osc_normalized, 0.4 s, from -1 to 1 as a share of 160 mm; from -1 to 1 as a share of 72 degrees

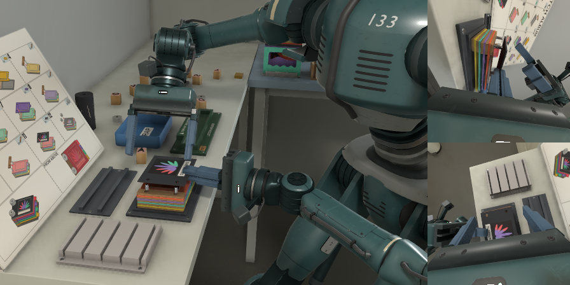R 431 -140 115, 35 44 -82, 79 -62 1, 100. L 373 -128 61, 64 -76 -1, -2 -3 100, 1. Base. Camera 753 637 517, -45 -79 -42, -87 48 2

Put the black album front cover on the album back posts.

[0.000, 0.000, 0.000, 0.000, 0.000, 0.000, -0.82, 0.023, 0.029, -0.024, 0.000, 0.001, 0.005, 1.00, 0.000, 0.000, 0.000]
